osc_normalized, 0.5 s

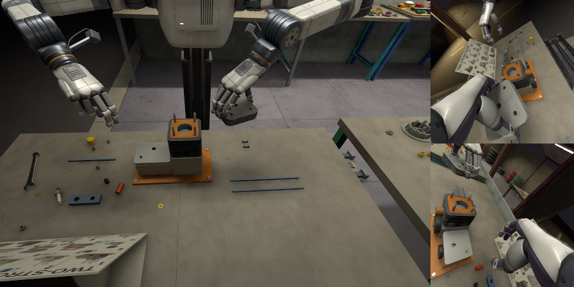R 544 -257 271, 12 12 -99, 70 69 17, 51, tips 15 13 125, 24 80 126, 6 80 126, -10 40 66, -21 40 60. L 505 92 273, -2 3 -100, -36 93 3, 96, tips 14 15 122, 21 -105 124, 4 -100 126, -12 -100 122, -28 -97 106. Base. Camera 992 -19 626, -69 10 -72, 9 99 5

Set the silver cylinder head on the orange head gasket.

[0.000, 0.000, 0.000, 0.000, 0.000, 0.000, -0.06, 0.000, 0.000, 0.000, 0.000, 0.000, 0.000, 0.000, 0.000, 0.000, 0.000, 0.000, 0.000, 0.000, 0.000, 0.000, -0.025, -0.627, 0.009, 0.009, -0.002, -0.419, -0.82, 0.003, 0.008, -0.001, 0.000, 0.000, 0.000, 0.000, 0.000, 0.000, 0.000, 0.000, 0.000, 0.000, 0.000, 0.000, 0.000, 0.000, 0.000]
